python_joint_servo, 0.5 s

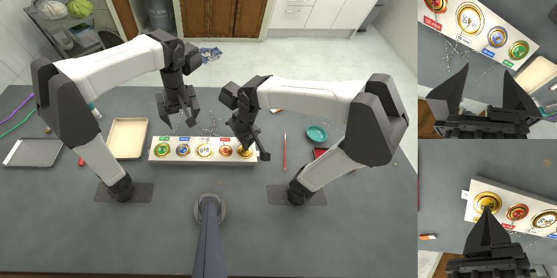R joints 46 0 118 61 90 17, 207 -128 63, 1 1 -100, -49 87 0, 2. L joints 39 8 91 82 91 56, 256 96 144, 0 1 -100, -30 95 1, 75. Camera -92 1 629, 51 1 -86, 2 -100 0
right.servo_j([0.807, 0.000, 2.057, 1.071, 1.574, 0.299])
right.gripper.move(0.002)
left.servo_j([0.682, 0.135, 1.589, 1.424, 1.580, 0.984])
left.gripper.move(0.075)

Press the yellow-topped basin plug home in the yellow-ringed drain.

right.servo_j([0.807, 0.002, 2.059, 1.067, 1.573, 0.300])
right.gripper.move(0.020)
